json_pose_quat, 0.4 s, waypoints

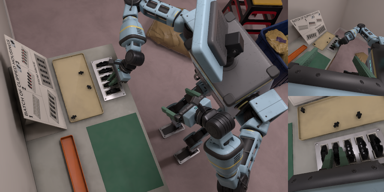R 479 -288 45, 54 -9 -84, -17 -99 0, 18. L 413 79 458, 15 -83 -54, -98 -19 2, 110. Base. Camera 891 389 1515, -32 -32 -89, -86 49 13
{"right": {"position": [0.479, -0.288, 0.045], "rotation": [0.022, 0.956, -0.083, 0.282], "gripper": 0.018}, "left": {"position": [0.413, 0.079, 0.458], "rotation": [0.312, 0.681, -0.555, 0.362], "gripper": 0.110}, "base": [0.000, 0.000, 0.000]}

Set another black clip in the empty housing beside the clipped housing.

{"right": {"position": [0.479, -0.288, 0.041], "rotation": [0.020, 0.956, -0.079, 0.283], "gripper": 0.033}, "left": {"rotation": [0.312, 0.682, -0.554, 0.362]}, "base": [-0.001, 0.000, 0.000]}
